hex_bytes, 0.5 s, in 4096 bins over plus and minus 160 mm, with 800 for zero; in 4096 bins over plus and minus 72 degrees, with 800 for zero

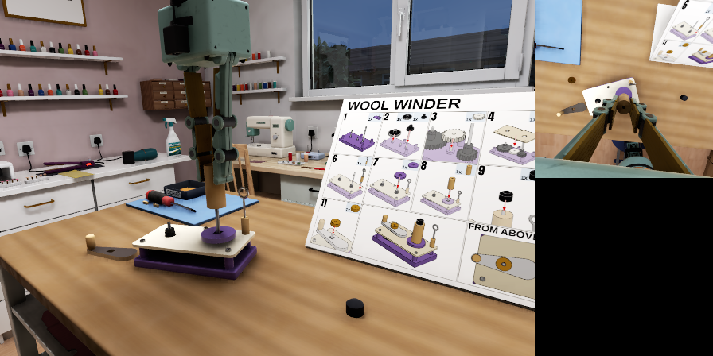R -90 102 546, 0 100 -1, 75 0 -66, 28. Base. Camera 270, -1 22 98, 100 4 0

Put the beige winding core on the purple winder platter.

8087FF9FC800800800FFF800800800
